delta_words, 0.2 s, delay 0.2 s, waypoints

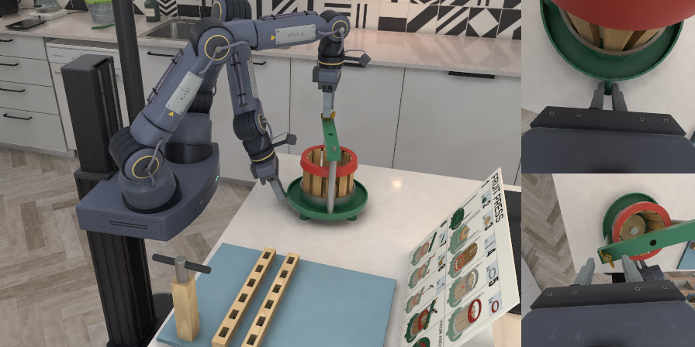R 178 539 1317, 0 100 0, -25 0 -97, 50. L 47 755 1228, 37 93 -2, -4 -1 -100, 13. Base. Camera 789, -1 49 87, 100 1 0

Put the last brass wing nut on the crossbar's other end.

R left 23 up 31 near 45 tipaway 0 L right 0 tipright 1 close 13 B500500500
